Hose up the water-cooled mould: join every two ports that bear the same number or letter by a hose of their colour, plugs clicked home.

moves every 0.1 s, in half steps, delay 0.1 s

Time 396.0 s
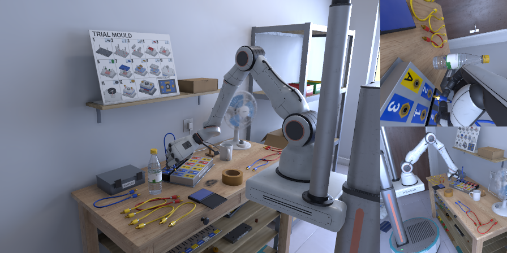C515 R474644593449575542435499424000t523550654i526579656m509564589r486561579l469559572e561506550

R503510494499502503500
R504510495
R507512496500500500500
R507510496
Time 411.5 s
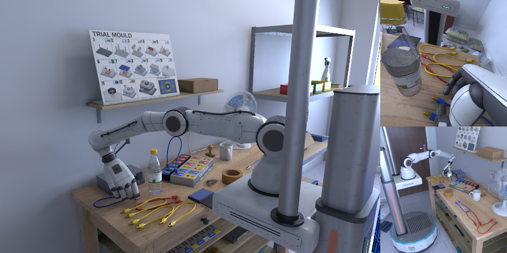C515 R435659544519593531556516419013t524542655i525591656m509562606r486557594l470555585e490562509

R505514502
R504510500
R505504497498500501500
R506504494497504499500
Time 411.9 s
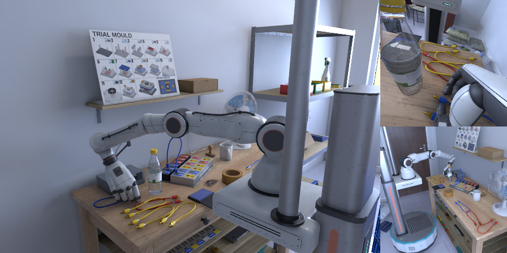C515 R435661545519593531556516419013t525542655i525591656m509562606r486557594l470555585e490564510

R508504493496508497500
R510506492496510497500
Ri499502502
Rt500501500
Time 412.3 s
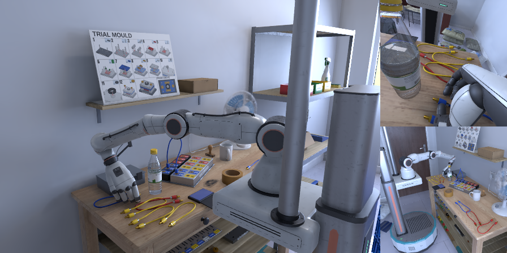C515 R436662543522593528552514416012t525542655i525589655m509562606r486557594l470555585e490565511

Ri499503502
Ri499504502
Rt499500500
Rt500504500i500499502
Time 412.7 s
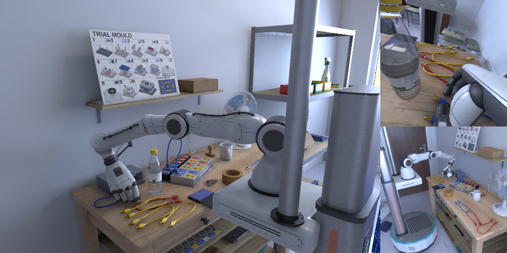C515 R436662543522593528552513416011t525543655i525589655m509562606r486557594l470555585e490565511

R505502497t500505500i500497501
Rt500505500i500496501
Rt500504500i500496501
R503500501i500496501
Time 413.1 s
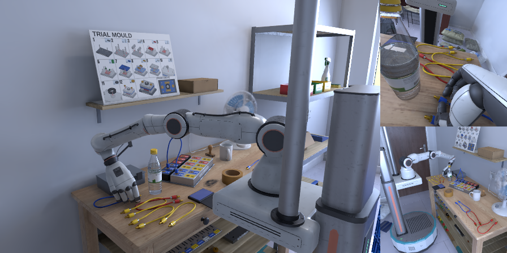C515 R437662543522593528552513415005t525547655i525586656m509562606r486557594l470555585e490565511

Rt499503500i500496500
Rt500497500i501495500
Ri501495500
Rt500503499i500498499m500500499l500500499
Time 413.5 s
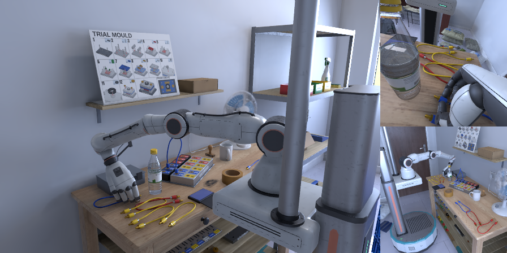C515 R437662543522593528552513415003t525547655i526581657m509562606r486557594l470555585e490565511

Rt501509497i501496497m500500496r500501496l501501497
Rt501513495i501492495m500499495r500500496l501501496
R504490498t501512495i502491495m500500495r500500496l501501496
R504480498t501512496i502490495m500500495r500500496l501501496
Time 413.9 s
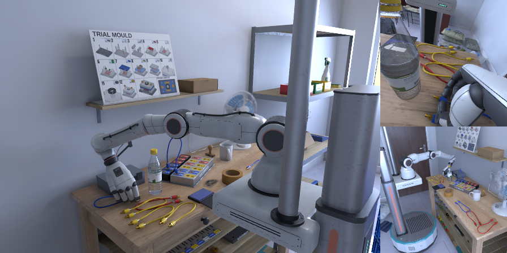C515 R437662543522593528552513415000t525550654i526579656m509561601r486557590l470556581e490565511

R503470501i502489495m500500496r500500496
R504470500t501509496i501491495m500500496r500501496l500501497
R502478499t500505498i500494497m500500496r500501496l500501497
R504492498t500504498i501495498m500500496r499501496l500501497
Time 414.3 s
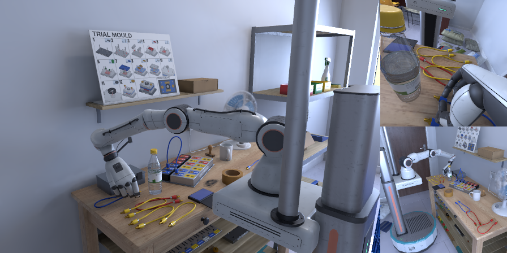C515 R437656543522593528552513416000t525551655i526580656m509562596r486558585l470558577e490560511

Rm500500496r499501496l500501497
Rm500501496l500501497
Rr500502498
R507490496t501509496i501491495m500502500r500502499
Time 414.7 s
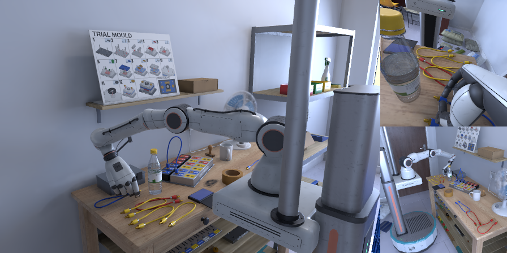C515 R437656543522593528552513415000t524550655i526580657m509562590r486559581l469559573e490560510

R514480488t502514494i503487493
R520476475501500502500t502516492i503485491m500501500
R532482462504498503500t502515493m500500499r499501499
R541486455505498502500t502517491i502484490
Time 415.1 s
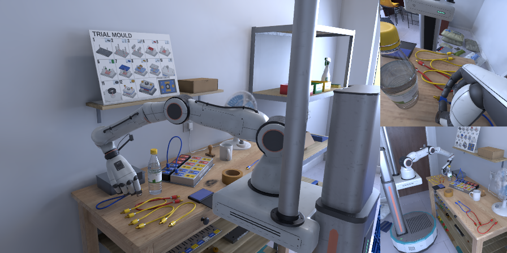C515 R440653539521593529552514416000t524551654i526579656m509564590r486560580l469559573e491551509

R544486451505498502500t503520490i504481489m500500499
R538474454504498503500t503523488i505478486r500501499
R532458462504500503500t503526486i505476484
R527444471t504529483i506473481
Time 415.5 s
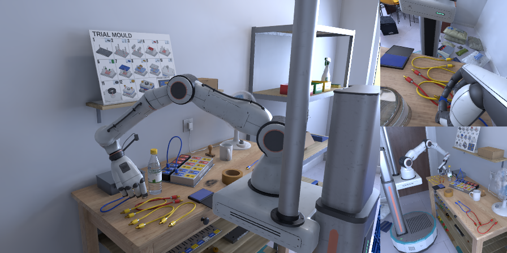C515 R448649529519592534553520418000t525551654i526579656m509564589r485561580l469559572e495531503

R521438477500500500500t504530482i506472480
R516434484
R513432486
R510434490
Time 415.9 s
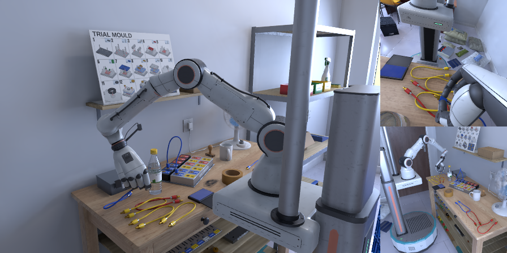C515 R452635525518592535554521418000t525551654i526579656m509564589r486561580l469559572e501518498

R509432491
R508432493
R507432496
R505432497
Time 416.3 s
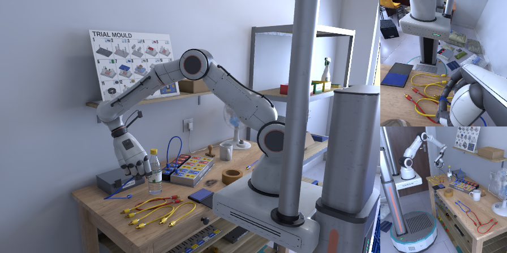C515 R453621523518592535553521418000t525551654i526579656m509564589r486561580l469559572e506510496

R502430499
R503432501
R503432501
R503432501
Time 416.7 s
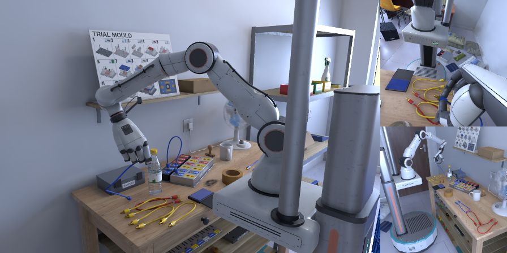C515 R453606522518592535553521418000t525551654i526579656m509564589r486561580l469559572e511504494

R503432501
R503432501
R503432501
R503434501
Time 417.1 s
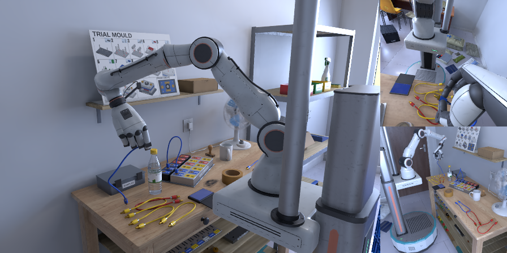C515 R453591522518592535553521418000t525551654i526579656m509564589r486561580l469559572e514501493

R503434501
R503438501
R503446501
R504464500
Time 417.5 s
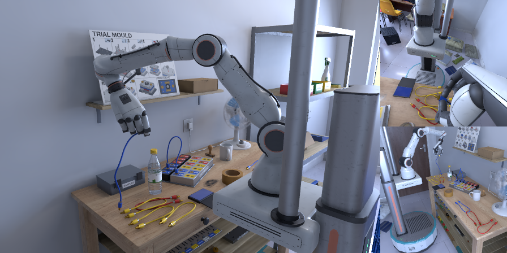C515 R453577522518592535553521418000t525551654i526579656m509564589r486561580l469559572e517498492

hold
hold
R503500501
hold
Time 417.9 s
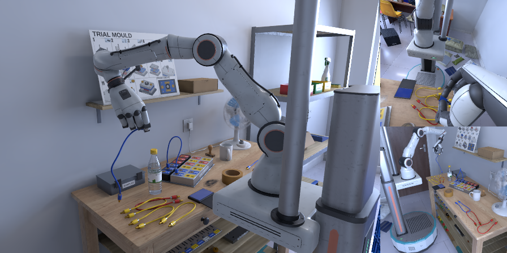C515 R453574522519592535553521418000t525551654i526579656m509564589r486561580l469559572e517498492

hold
hold
hold
hold
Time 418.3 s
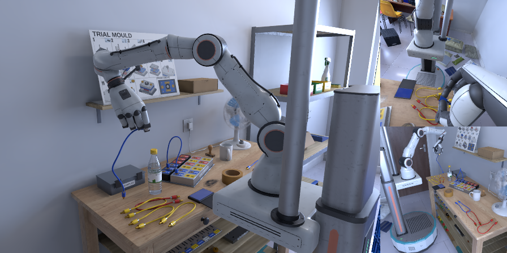C515 R453574522519592535553520418000t525551654i526579656m509564589r486561580l469559572e517498492

hold
hold
hold
hold
